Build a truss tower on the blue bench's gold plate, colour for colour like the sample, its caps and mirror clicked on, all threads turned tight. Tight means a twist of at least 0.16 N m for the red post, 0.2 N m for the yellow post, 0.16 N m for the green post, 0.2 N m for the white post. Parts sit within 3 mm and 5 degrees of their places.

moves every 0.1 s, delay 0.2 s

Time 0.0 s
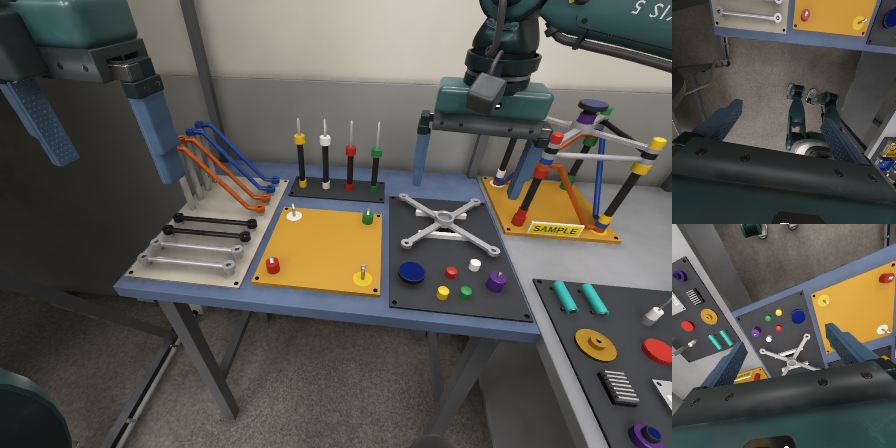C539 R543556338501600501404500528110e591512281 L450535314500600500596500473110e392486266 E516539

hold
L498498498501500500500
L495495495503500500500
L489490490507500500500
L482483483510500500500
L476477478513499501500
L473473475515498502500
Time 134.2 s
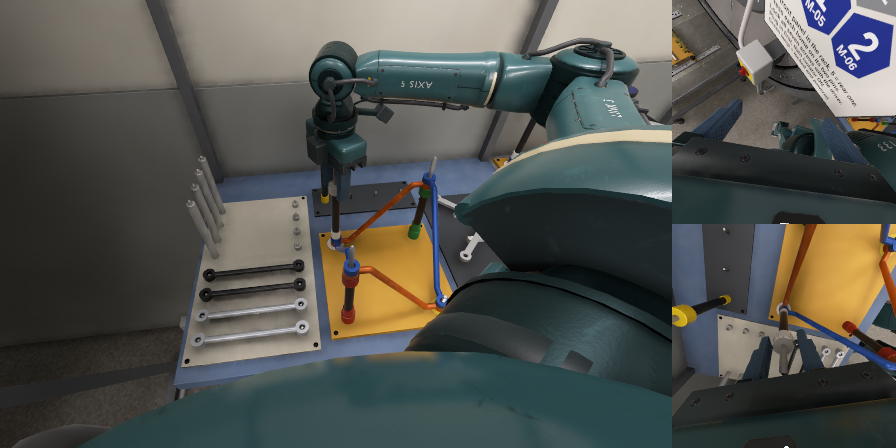C548 R500598360500600500556500417036e573541342 L425509192466584541568492573110e440520121 E458548

R500500500500453500500
R500500500500449500500
R500500500500448500500
R500500500500448500500e501497500
R500500500500449500500
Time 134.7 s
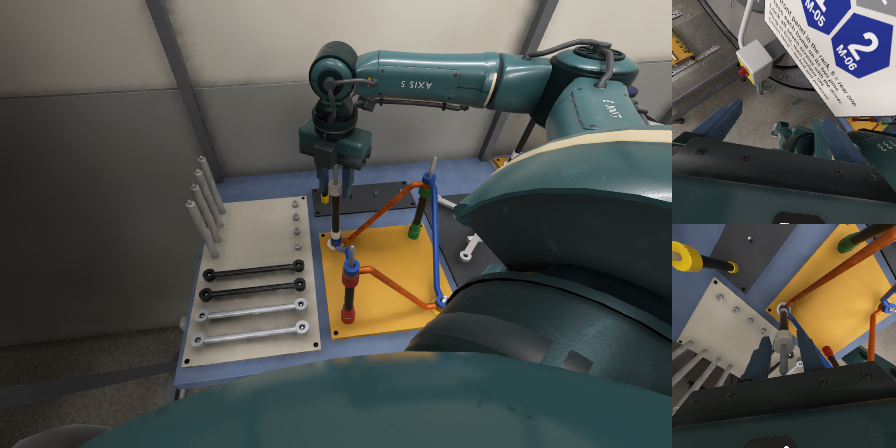C548 R500598360500600500596500473036e573542341 L425509192466584541568492573110e440520121 E458548

R500500500500448500500
R500500500500448500500
R500500500500449500500
R500500500500448500500
R500500500500447500500
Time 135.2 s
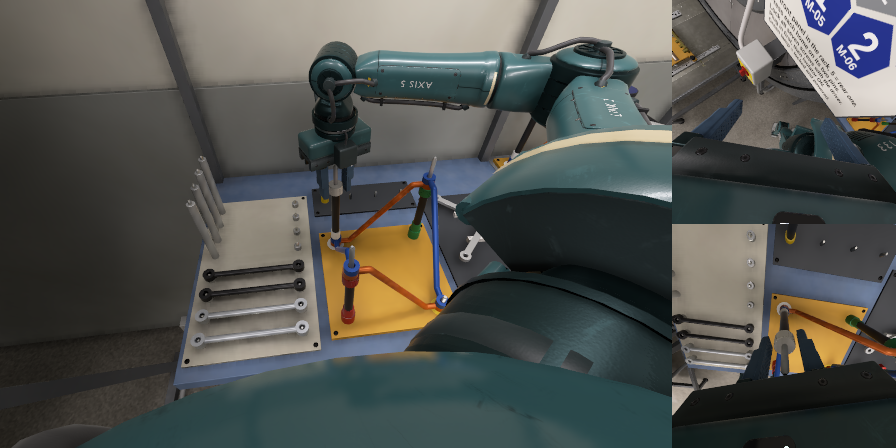C548 R500598360500600500577500564036e573541342 L425509192466584541568492573110e440520121 E458548

R500500500499448500500e501497500
R500500500499449500500
R500500500500449500500
R500500500500448501500
R500500500500448501500
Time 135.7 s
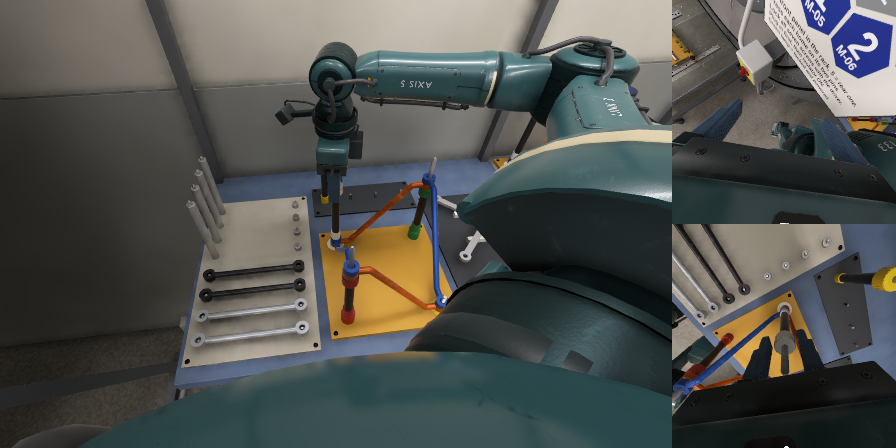C548 R500599360500600500491500600036e573541342 L425509192466584541568492573110e440520121 E458548

R500500500500448500500
R500500500500449500500
R500500500500448500500e499496501
R500500500500448500500
R500499500500448500500
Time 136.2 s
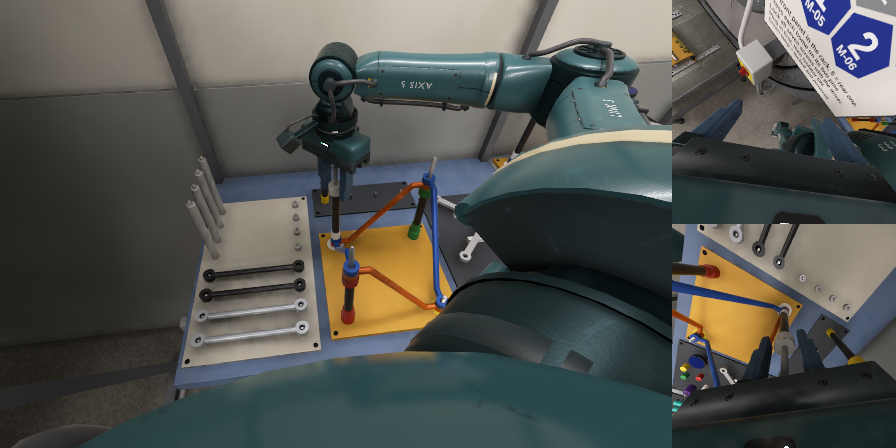C548 R500599360500600500413500550036e573541342 L425509192466584541568492573110e440520121 E458548

R501500500500449500500
R500501500500448500500
R500500500500460500500
R500500500500480500500
hold
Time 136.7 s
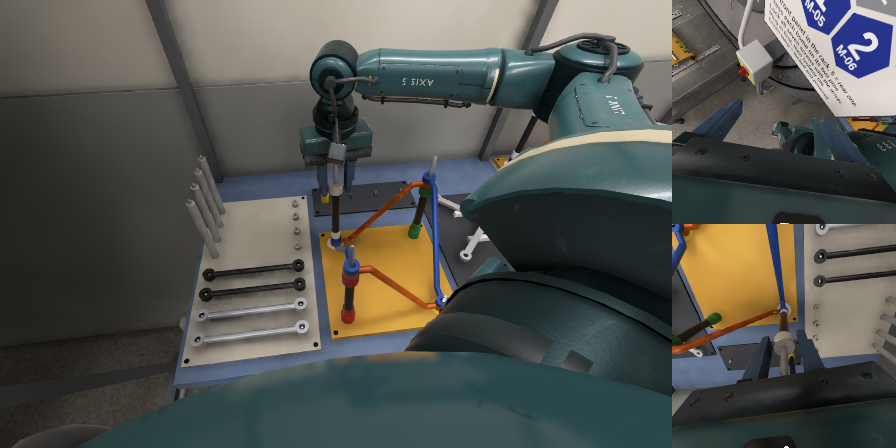C548 R500598360500600500409500458036e573540342 L425509192466584541568492573110e440520121 E458548

hold
hold
R500500500500500500464
hold
hold
hold
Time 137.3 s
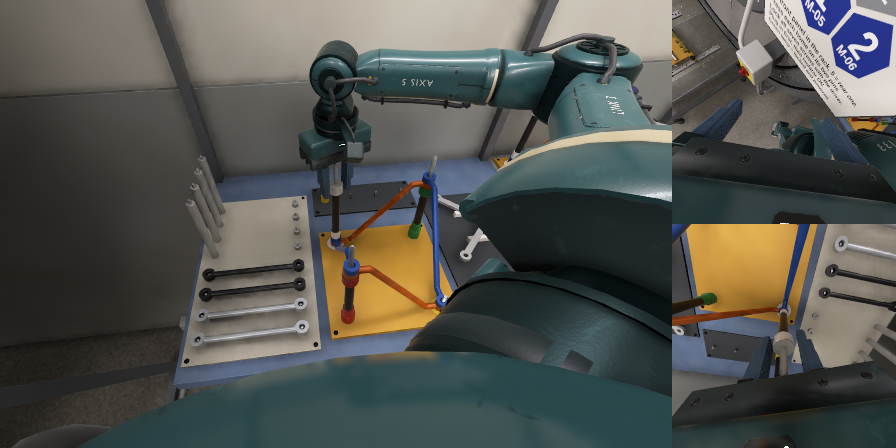C548 R500598360500600500414500450026e573540341 L425509192466584541568492573110e440520121 E458548

hold
hold
R499500500500512500500
R499500500500532500500
R499500500500547500500
R500500500500552500500e500498500
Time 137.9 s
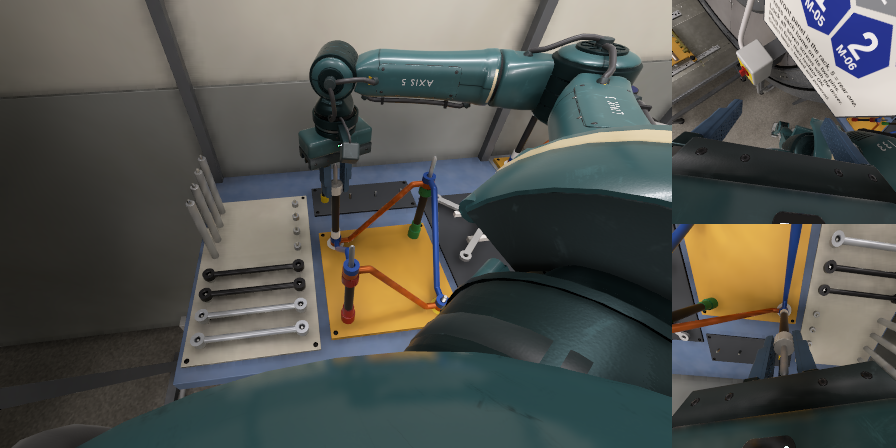C548 R500598360500600500405500469025e573540342 L425509192466584541568492573110e440520121 E458548

R500500500500552500500
R500500500500551500500
R500500500500551500500
R500500500500551500500
R500500500500552500500
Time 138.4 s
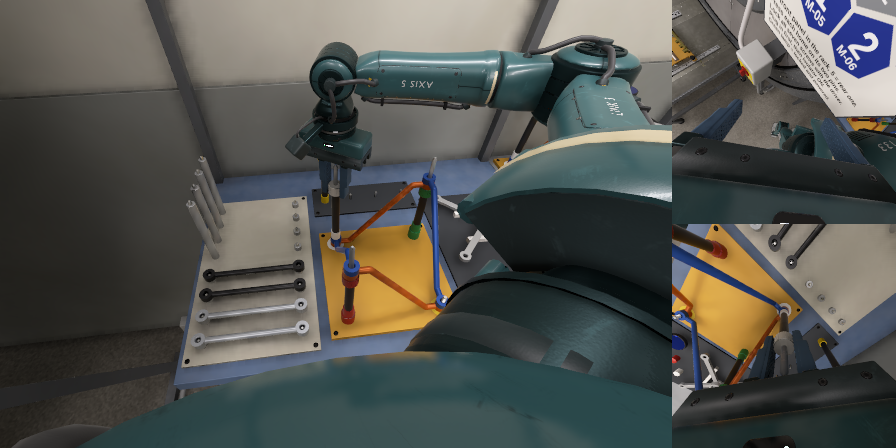C548 R500599360500600500420500560025e573541341 L425509192466584541568492573110e440520121 E458548

R500500500500552500500
R501500500500553500500e501497500
R501500499500552500500
R501500499500552500500
R501500499500552500500
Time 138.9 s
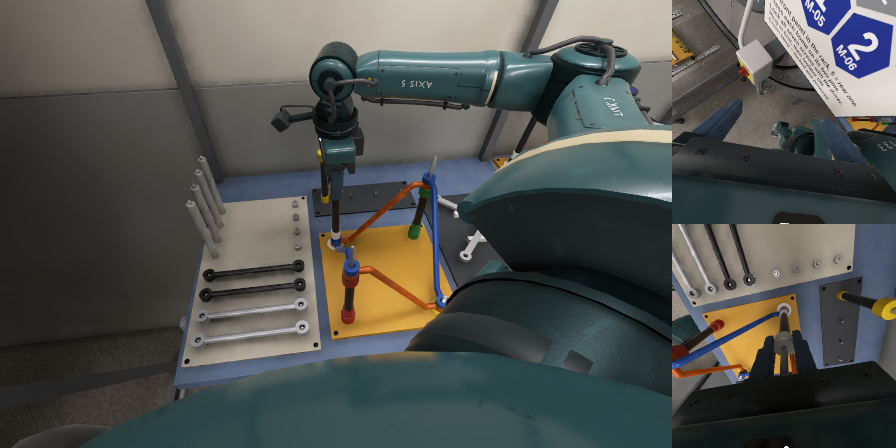C548 R500599360500600500504500600025e573540341 L425509192466584541568492573110e440520121 E458548

R501500499500552500500
R501500499500552500500
R500500499500552500500
R500500499499551500500
R500500498500551500500e501497500
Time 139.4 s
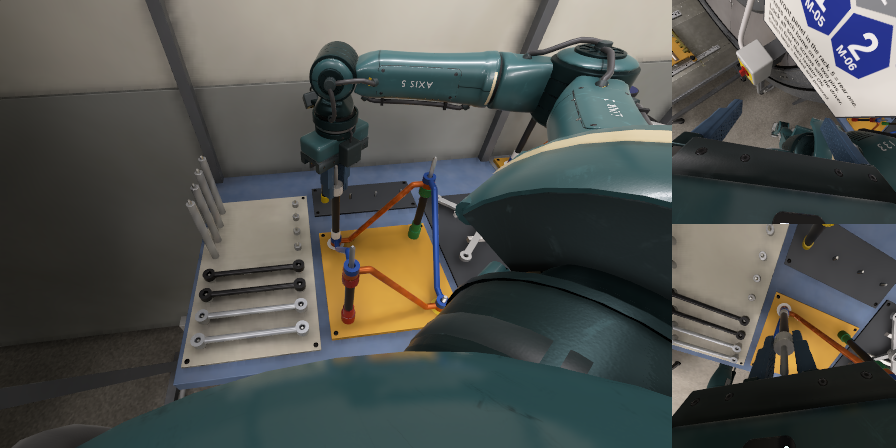C548 R500599360500600500585500553025e573541341 L425509192466584541568492573110e440520121 E458548

R500500498500552500500
R500500498499552500500
R500500498500551500500
R500500498500552500500
R500500498500552500500
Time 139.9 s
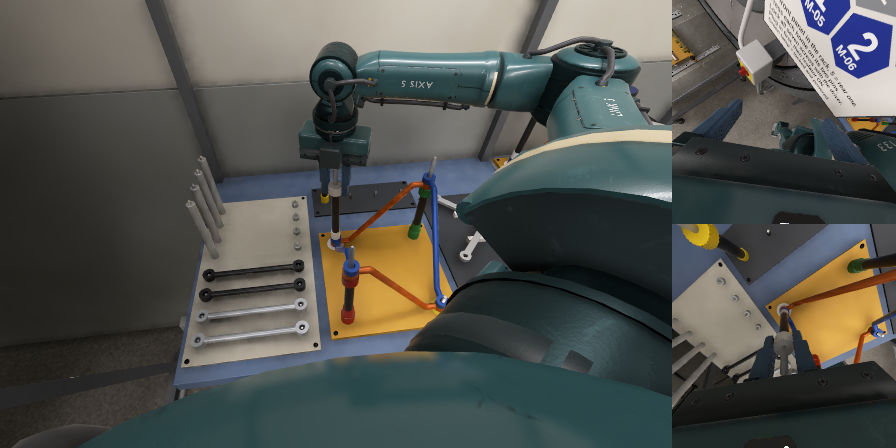C548 R500599360500600500592500461025e573541341 L425509192466584541568492573110e440520121 E458548

R499500498500540500500
R499500499500519500500
hold
R499500499500501500500
hold
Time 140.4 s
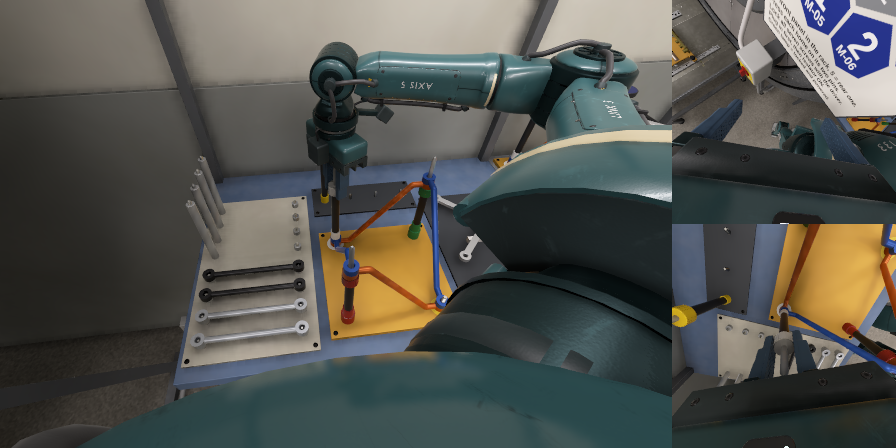C548 R500599360500600500557500418025e573542341 L425509192466584541568492573110e440520121 E458548

hold
R499500499500499500511
hold
hold
hold
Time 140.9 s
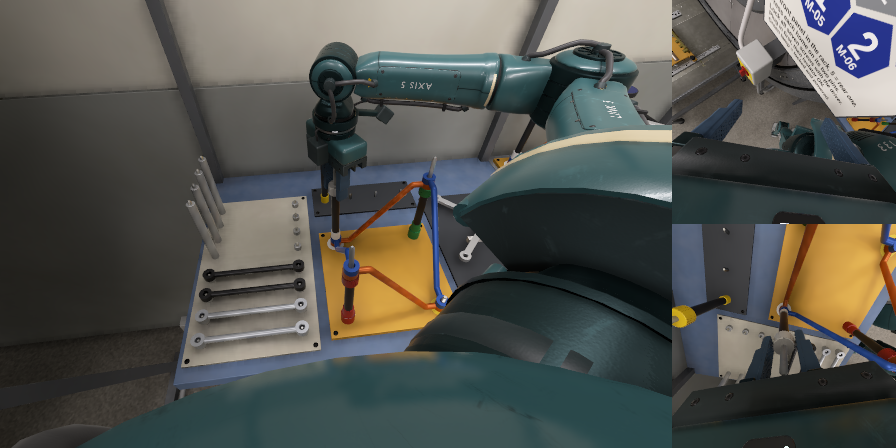C548 R500599360500600500557500418036e573542342 L425509192466584541568492573110e440520121 E458548

R500499500500488500500
R500499500500468500500
R500500500500454500500e501497500
R500501500500449500500
R500500500500448500500
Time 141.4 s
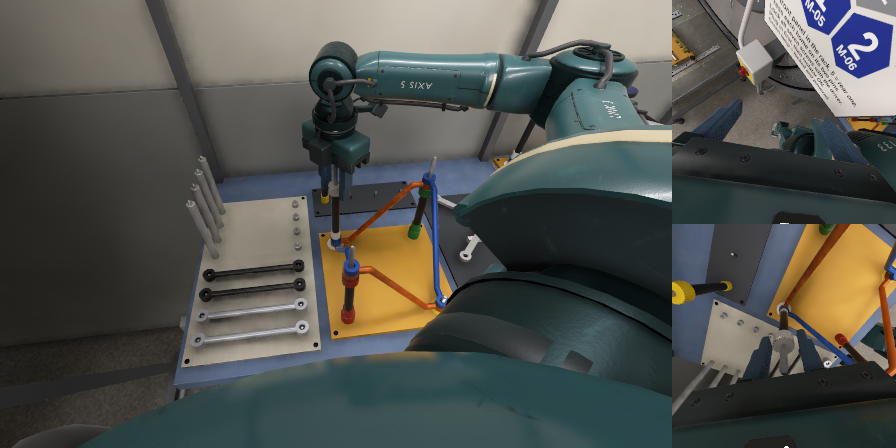C548 R500599360500600500585500447036e573541342 L425509192466584541568492573110e440520121 E458548

R500500500500447500500
R500500500500448500500
R500500500500448500500
R500500500500449500500
R500500500500449500500e501497500
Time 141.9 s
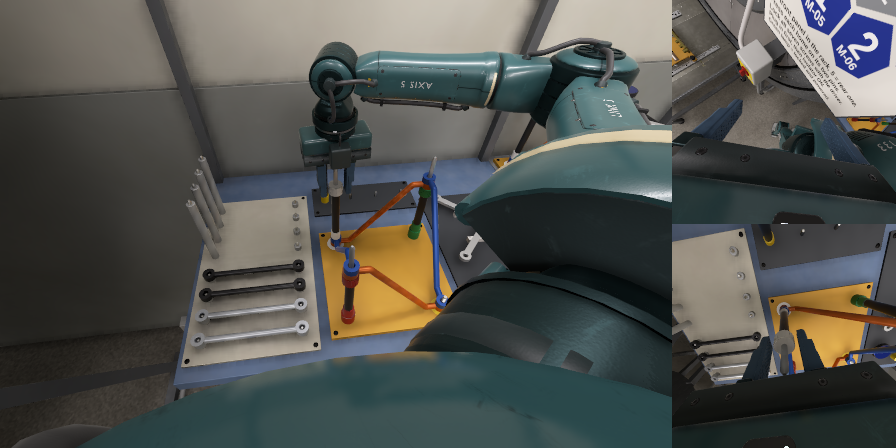C548 R500599360500600500592500540036e573541341 L425509192466584541568492573110e440520121 E458548

R500500500500448500500
R500500500500448500500
R500500500499448500500
R500500500499448500500
R500500500500449500500
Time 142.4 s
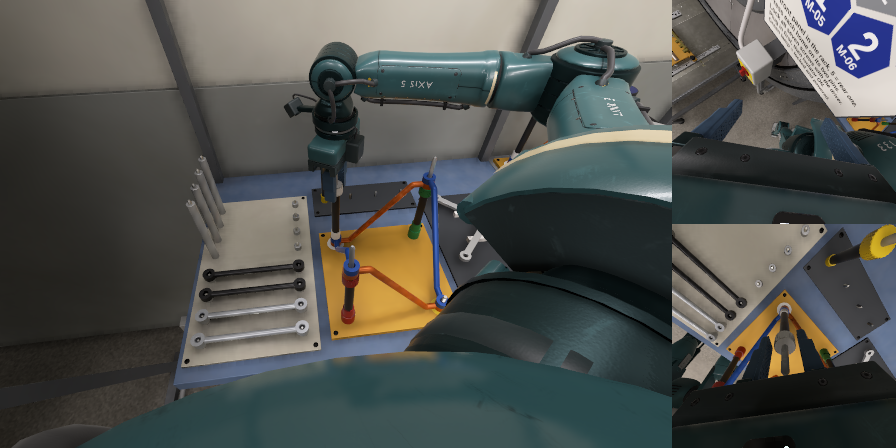C548 R500599360500600500520500598036e573541342 L425509192466584541568492573110e440520121 E458548

R500500500500448500500
R500500500500448500500e501497500
R500500500500448501500
R500499500500449501500
R501500500500449500500
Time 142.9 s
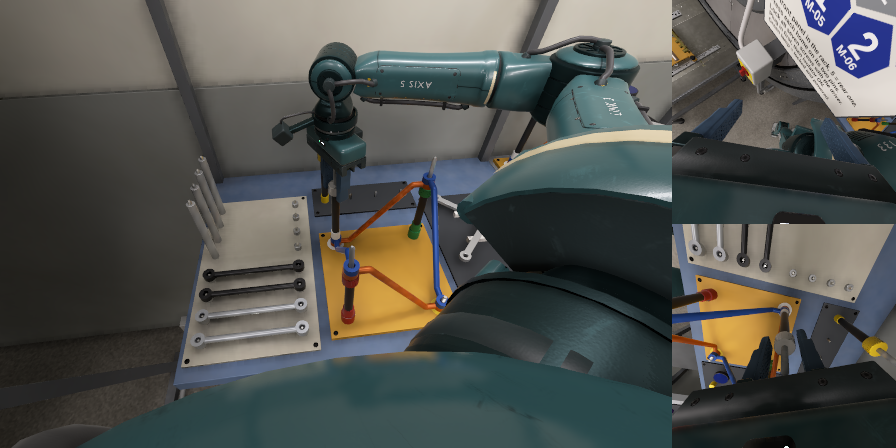C548 R500599360500600500430500572036e573541342 L425509192466584541568492573110e440520121 E458548

R500500500500448500500
R500500500500448500500
R500500500500449500500
R500500500500448500500e498497501
R500500500500460500500
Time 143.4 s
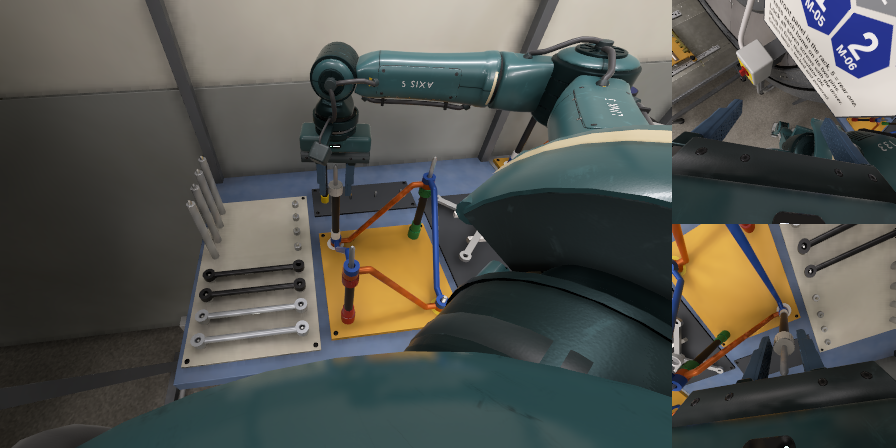C548 R500599360500600500401500484036e573541341 L425509192466584541568492573110e440520121 E458548

R500500500500480500500
hold
hold
R500500500500501500464
hold
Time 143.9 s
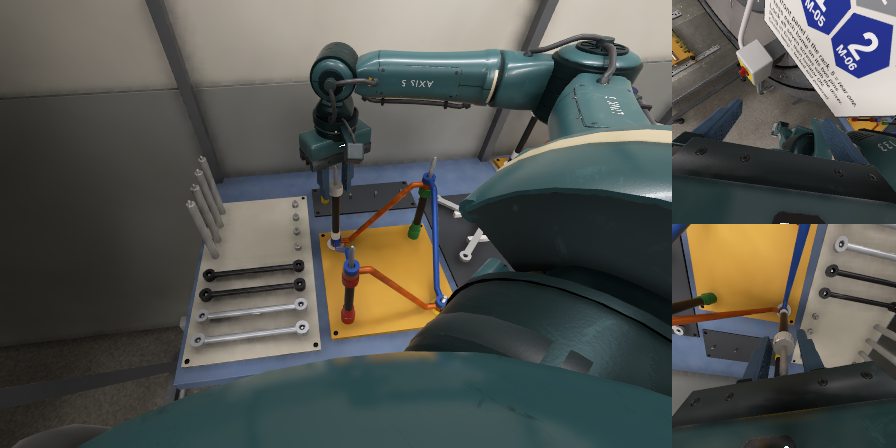C548 R500599360500600500414500449036e573540341 L425509192466584541568492573110e440520121 E458548

hold
hold
R499500500500504500500
R499500500500522500500
R499500500500543500500
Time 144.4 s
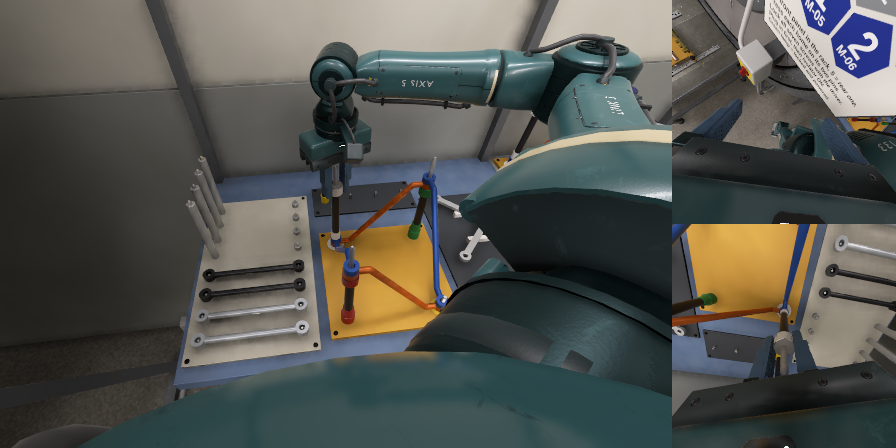C548 R500599360500600500412500452025e573540342 L425509192466584541568492573110e440520121 E458548

R500500500500553500500
R500500500500555500500
R500500500500554500500
R500500500500554500500e500499500
R500500500500554500500
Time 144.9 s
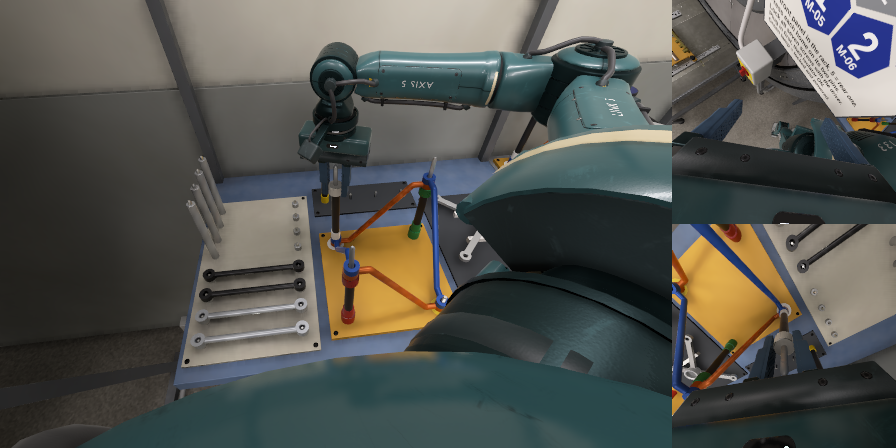C548 R500599360500600500408500540025e573541341 L425509192466584541568492573110e440520121 E458548

R500500500500555500500
R500500500500555499500
R500500500500554500500
R501500499500554500500e501497500
R501500499499555500500
